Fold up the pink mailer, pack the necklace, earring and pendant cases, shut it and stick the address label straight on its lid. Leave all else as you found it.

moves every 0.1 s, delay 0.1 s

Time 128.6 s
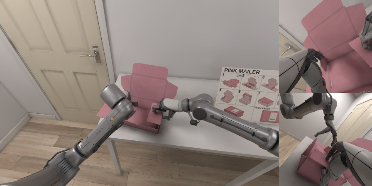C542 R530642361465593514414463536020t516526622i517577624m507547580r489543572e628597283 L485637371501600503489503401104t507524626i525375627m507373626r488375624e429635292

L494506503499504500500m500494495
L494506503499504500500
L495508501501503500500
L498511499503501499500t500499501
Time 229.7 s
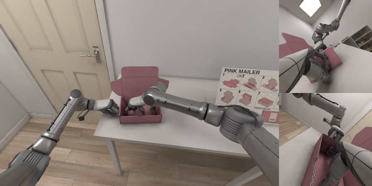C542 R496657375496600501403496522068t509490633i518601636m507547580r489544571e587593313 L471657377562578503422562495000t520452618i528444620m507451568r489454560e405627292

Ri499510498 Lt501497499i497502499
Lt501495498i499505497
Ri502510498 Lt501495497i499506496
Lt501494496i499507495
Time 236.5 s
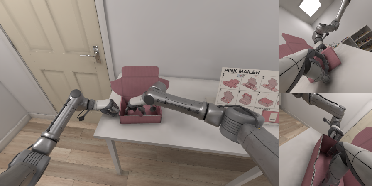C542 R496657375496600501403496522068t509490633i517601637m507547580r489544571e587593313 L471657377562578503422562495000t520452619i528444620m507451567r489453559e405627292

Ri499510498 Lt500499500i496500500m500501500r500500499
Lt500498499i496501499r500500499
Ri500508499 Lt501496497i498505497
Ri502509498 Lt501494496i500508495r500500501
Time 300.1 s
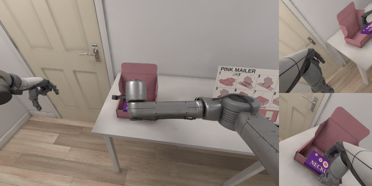C542 R499631370500600500510500600050t513515634i525581635m507582635r490582632e583582319 L400607358501600503472503404058t510500634i516398635m507453580r489456571e352576256

R504518534t496514498e489503501
R503527525t496514498r499498500e488510498
R502534515t496514498e488516496
R501538507t496514498e489520494
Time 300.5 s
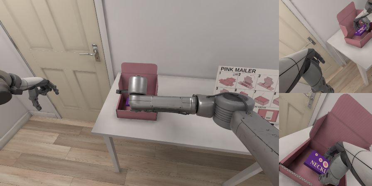C542 R500640385500600499510501600050t513515634i525581635m507582635r490582632e579583319 L400607358501600503472503404058t510500634i516398635m507453580r489456571e352576255

R501538502t496514498e490520493
R501527500t496514498
R501513499t497510499i499494499m500497499
R501504499t499503500i500498500m500499500r500499500
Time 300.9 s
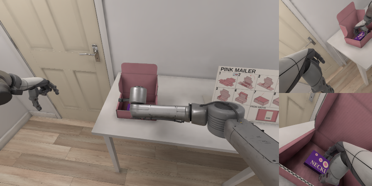C542 R501655387500600499510501600050t513515634i525581635m507582635r489582632e575591317 L400607358501600503472503404058t510500634i516398635m507453580r489456571e352576255

Rt500499500i500501500m500501500r500501500
hold
Ri500501500m500501500r500502500
Rt500500499i500501500m500501500
Rt500498500i500503500m500503500r500503500
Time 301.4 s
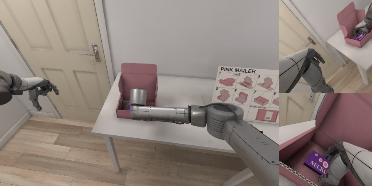C542 R501657387500600500510500600054t512513634i525583635m507583635r489584632e575592316 L400607358501600503472503404058t510500634i516398635m507453580r489456571e352576255

Rt499494500i500510500m500508500r500508500
Rt499495501i500511500
Rt500499500i500506500
Ri499500500
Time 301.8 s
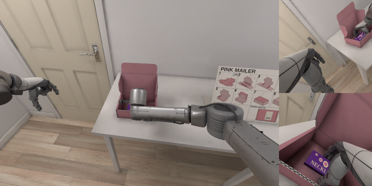C542 R501657387500600500510500600068t512508634i525593636m507591635r489591632e575592316 L400607358501600503472503404058t510500634i516398635m507453580r489456571e352576255

Ri500498500
Rt500501500m499500500
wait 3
R501485499t500499500i500501500m500502500r500502500
R501470498
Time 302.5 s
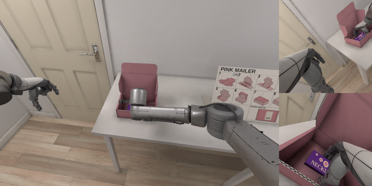C542 R501657387500600500510500600065t512511634i525591636m506591635r489592632e575592316 L400607358501600503472503404058t510500634i516398635m507453580r489456571e352576255

R501454497e506477509
R500445493t500499500e507472510
R499453475e511479506
R499467456t500498500i500502500m500501500r500501500e513491501
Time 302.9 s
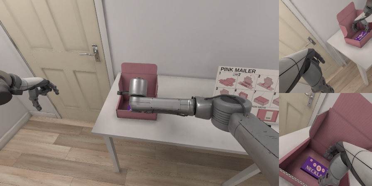C542 R501639386500600500510500600067t512510634i525592636m506593635r489593632e579583319 L400607358501600503472503404058t510500634i516398635m507453580r489456571e352576255

R506482450t499495500i500505500m500504500r500504500e518500496
R517493453499498500500t499493500i500507500m500507500r500507500e525504492
R536497466499496500500e540502487
R554497479499496499500e554497481
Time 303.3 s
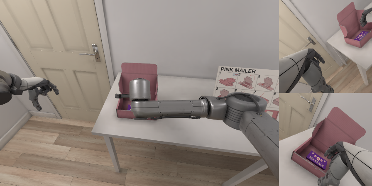C542 R503629367499600501509499600075t511505634i525597636m506597635r489597632e589582318 L400607358501600503472503404058t510500634i516398635m507453580r489456571e352576255

R563496485499495499500e561492475
R564495485499495500500e561489470
R563494485499495500500e558486466
R562494485499495500500e556483461
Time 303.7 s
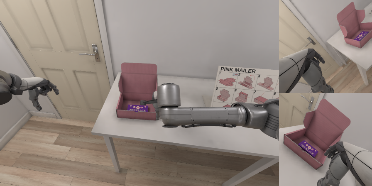C542 R531627358500600501501499600081t511503634i525599636m506600635r489600632e620577302 L399607358501600503472503404058t510500634i516398635m507453580r489456571e352576255

R562494484499495500500e552481457
R562493483500495500500e548478453
R561493482500495500500e544474450
R560492480499495500500
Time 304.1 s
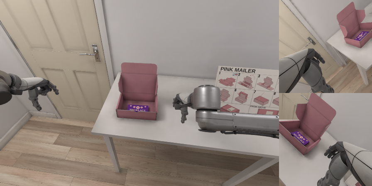C542 R555625352500600501494499600081t511502634i525599636m506600635r489600632e637571287 L399607358501600503472503404058t510500634i516398635m507453580r489456571e352576255

R559492478499495500500
R558491477500495500500
R557490476500495500500
R557490474499495499500
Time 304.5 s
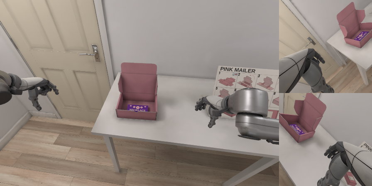C542 R580621343499600500485499599081t511502634i525599636m506600635r489600632e653557262 L399607358501600503472503404058t510500634i516398635m507453580r489456571e351576256

R557490472500495500500
R556490471500495500500
R555489470499495500500
R554488469499496500500
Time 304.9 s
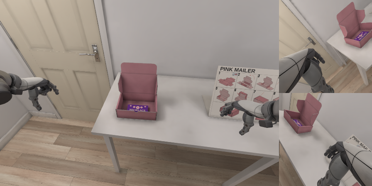C542 R605617332500600501477499597081t511502634i525599636m506600635r489600632e657538236 L399607358501600503472503404058t510500634i516398635m507453580r489456571e351576256

R553489469500496500500
R554490468500495500500
R554489468499495499500
R553489468499495499500
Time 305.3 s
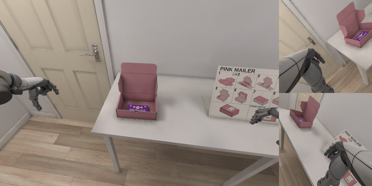C542 R632612316500600501470499595081t511502634i525599636m506600635r489600632e651518214 L399607358501600503472503404058t510500634i516398635m507453580r489456571e351576256

R553489467499495500500e491490478
R550490468499494500500e494497481
R539491474499495500500e497500488
R528494481498496500500
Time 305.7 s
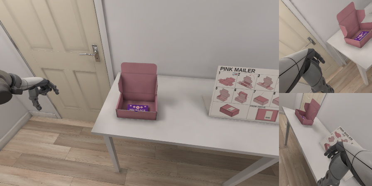C542 R652608304500600501464499593081t511502634i525599636m506600635r489600632e647515207 L399607358501600503472503404058t510500634i516398635m507453580r489456571e351576256

R514497489
R503499496499499500500
hold
hold
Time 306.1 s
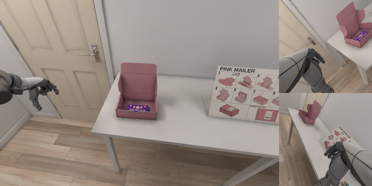C542 R660606299500600501460499592081t511502634i525599636m506600635r489600632e647515205 L399607358501600503472503404058t510500634i516398635m507453580r489456571e351576256

hold
R500500499
B500499501
B499496503
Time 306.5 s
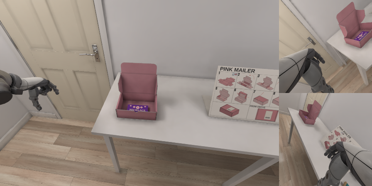C542 R660606299500600500460500592081t511502634i525599636m506600635r489600632e647515205 L399607358501600503472503404058t510500634i516398635m507453580r489456571e351576256

B497491505
B495485508
B494480511
B493476514
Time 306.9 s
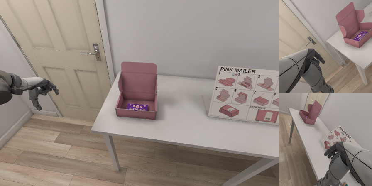C542 R660606299500600500460500592081t511502634i525599636m506600635r489600632e647515204 L399607358501600503472503404058t510500634i516398635m507453580r489456571e351576257

B492472516
B491467519
B490463522
B488459524
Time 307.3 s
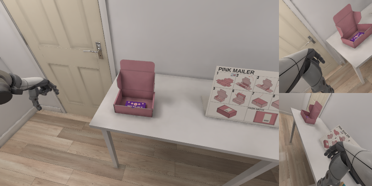C542 R660606299500600500460500592081t511502634i525599636m506600635r489600632e645515204 L399607358501600503472503404058t510500634i516398635m507453580r489456571e350576258

B487455526
B487451528
B486447531
B485445532
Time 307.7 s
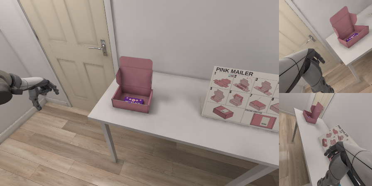C542 R660606299500600500460500592081t511502634i525599636m506600635r489600632e647515205 L399607358501600503472503404058t510500634i516398635m507453580r489456571e352576256

B484442534
B483439536
B482436537
B482434537
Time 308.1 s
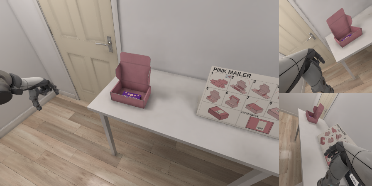C542 R660606299500600500460500592081t511502634i525599636m506600635r489600632e644515204 L399607358501600503472503404058t510500634i516398635m507453580r489456571e349576260

B482432539
B482431540
B482430541
B482430541
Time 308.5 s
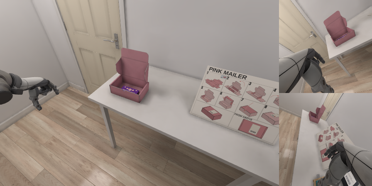C542 R660606299500600500460500592081t511502634i525599636m506600635r489600632e647515205 L399607359501600503472503404058t510500634i516398635m507453580r489456571e351576257

B481429541
B481430540
B481429541
B481430541
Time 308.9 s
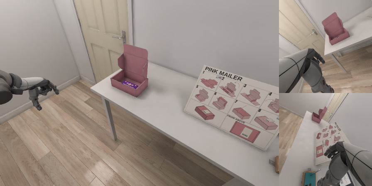C542 R660606299500600500460500592081t511502634i525599636m506600635r489600632e643515205 L399607359501600503472503404058t510500634i516398635m507453580r489456571e348576261

B482430540
B482432539
B482434538
B483436538
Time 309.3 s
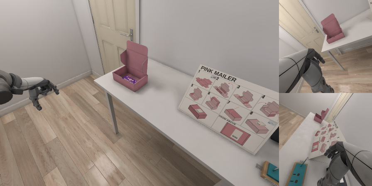C542 R660607299500600500460500592081t511502634i525599636m506600635r489600632e643515205 L399607359501600503472503404058t510500634i516398635m507453580r489456571e348576261

B484438536
B484441534
B484444532
B485447531
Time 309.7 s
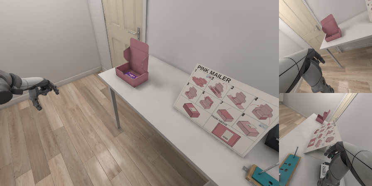C542 R660607299500600500460500592081t511502634i525599636m506600635r489600632e644515205 L399607359501600503472503404058t510500634i516398635m507453580r489456571e349576260

B487450529
B488454527
B488458524
B489463522
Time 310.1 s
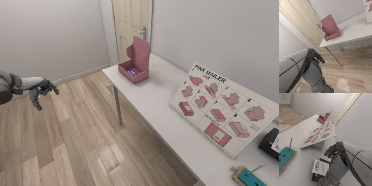C542 R660607299500600500460500592081t511502634i525599636m506600635r489600632e644515205 L399607359501600503472503404058t510500634i516398635m507453580r489456571e349576259

B490467520
B492471517
B493475514
B494480511
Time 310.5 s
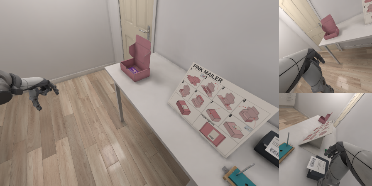C542 R660606299500600500460500592081t511502634i525599636m506600635r489600632e645515205 L399607359501600503472503404058t510500634i516398635m507453580r489456571e350576258

B495485509
B497490506
hold
hold
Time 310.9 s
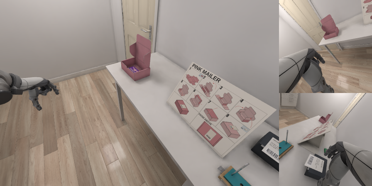C542 R659607299500600500460500592081t511502634i525599636m506600635r489600632e646515205 L399607359500600503472503404058t510500634i516398635m507453580r489456571e350576257

hold
hold
hold
hold
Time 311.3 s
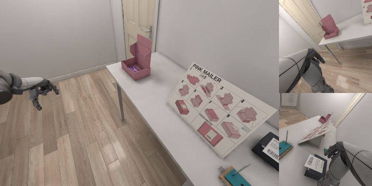C542 R660606299500600500460500592081t511502634i525599636m506600635r489600632e647515205 L399607358501600503472503404058t510500634i516398635m507453580r489456571e352576256

R498504508500498500500t500503500i500497500m500497500r500498500
R495509520500497500500t500505500i500498500m500499500r500497500
R493515532501495499500t500502500i500499500m500499500r500500499
R492519540501493498500t500502500i500499500m500499500r500499500
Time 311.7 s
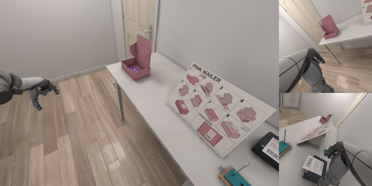C542 R659609305500600500457500590076t511506634i525597636m506598635r489598632e649517209 L399607359501600503472503404058t510500634i516398635m507453580r489456571e351576257

R491521544501493498500t500499500r500499500
R491521543501493499500
R491520542502493499500
R490520543502493498500
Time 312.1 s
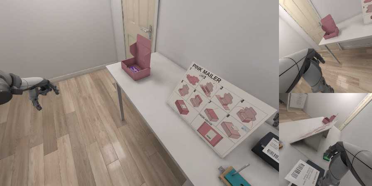C542 R654620327501600501446500584076t511505634i525597636m506597635r489597632e655529230 L399607358501600503472503404058t510500634i516398635m507453580r489456571e351576256

R490520543501492498500
R490520543501492499500e499526545
R491521543502493499500e495523546
R491520544502493498500e492525545
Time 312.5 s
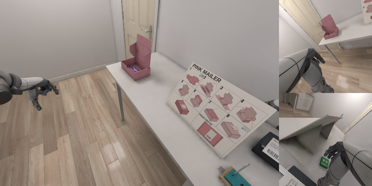C542 R651628344502600502438500578076t511505634i525597636m506597635r489597632e656538245 L399607358501600503472503404058t510500634i516398635m507453580r489456571e351576256

R491519543502493498500e490529545
R491519541501493498500e486529544
R492516533501495498500e486523537
R494511523501496499500
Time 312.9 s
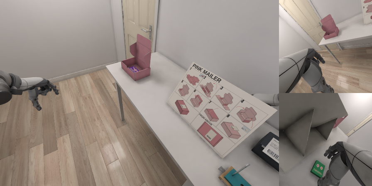C542 R647638364504600504429500571076t511505634i525597636m506597635r489597632e650552268 L399607358501600503472503404058t510500634i516398635m507453580r489456571e351576255

R498505511
hold
hold
hold
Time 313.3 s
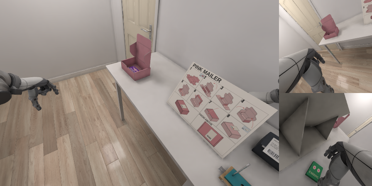C542 R647640367504600505428500569076t511505634i525597636m506597635r489597632e649554272 L399607358501600503472503404058t510500634i516398635m507453580r489456571e351576255

hold
hold
R499499500
R498499500
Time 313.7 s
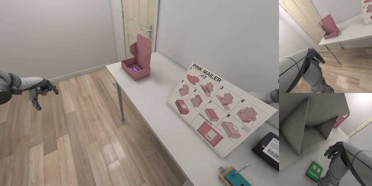C542 R647640367505600505428500569076t511505634i525597636m506597635r489597632e649554272 L399607358501600503472503404058t510500634i516398635m507453580r489456571e351576255

hold
hold
hold
R500514498
R499529498
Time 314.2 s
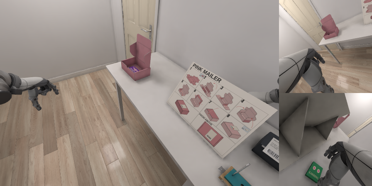C542 R646640368505600505428500569076t511505634i525597636m506597635r489597632e648554272 L399607358501600503472503404058t510500634i516398635m507453580r489456571e351576256

R499535498
R500533499
R500523499e493514509
R500512498
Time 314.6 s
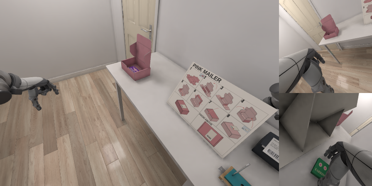C542 R646654368504600505428500569076t511505634i525597636m506597635r489597632e646563274 L399607358501600503472503404058t510500634i516398635m507453580r489456571e351576255

hold
R500500498
hold
Rt501503500i500497500m500496500r500497500
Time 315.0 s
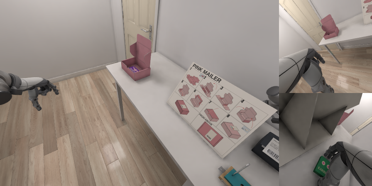C542 R646657368504600505428500569076t511505634i525597635m506597635r489597632e646565276 L399607358501600503472503404058t510500634i516398635m507453580r489456571e351576256

Rt501505500i500495500m500495500r500496500
R500500499m500495500r500496500
Rt501505500i500495500m500495500r500495500
Rt501505500i500495500m500495500r500495500
Ri500495500m500495500r500495500
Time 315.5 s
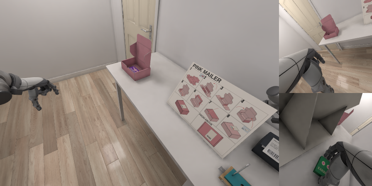C542 R646657368504600505428499569067t512510634i525594635m506592635r489593632e646565276 L399607358501600503472503404058t510500634i516398635m507453580r489456571e351576256

Rt501504500i500494500m500495500r500495500
Rt501504500m500495500r500495500
Rt501504500i500495500m501495500r500495500
Rt500499500i500495500m501500500r500495500
